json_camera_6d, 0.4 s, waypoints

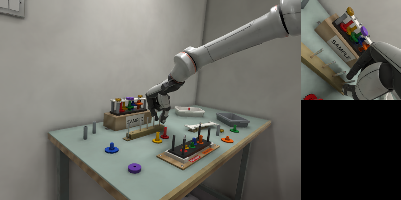R 40 80 801, 8 90 42, -72 -24 65, 4, tips 22 48 176, 23 84 178, 9 62 106, -14 57 94, -30 56 85. Base. Camera 1065, 7 -98 -17
{"arm": {"position": [0.040, 0.080, 0.801], "rotation": [-0.689, 0.357, -0.631, -0.720, -0.235, 0.653], "gripper": 0.004, "thumb": [0.022, 0.048, 0.176], "index": [0.023, 0.084, 0.178], "middle": [0.009, 0.062, 0.106], "ring": [-0.014, 0.057, 0.094], "little": [-0.030, 0.056, 0.085]}, "base": [0.000, 0.000, 0.000]}

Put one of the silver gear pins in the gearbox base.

{"arm": {"position": [0.040, 0.085, 0.802], "rotation": [-0.689, 0.358, -0.630, -0.720, -0.240, 0.651], "gripper": 0.005, "thumb": [0.022, 0.047, 0.176], "index": [0.022, 0.085, 0.178], "middle": [0.009, 0.062, 0.105], "ring": [-0.014, 0.057, 0.094], "little": [-0.030, 0.055, 0.085]}, "base": [0.000, 0.000, 0.000]}
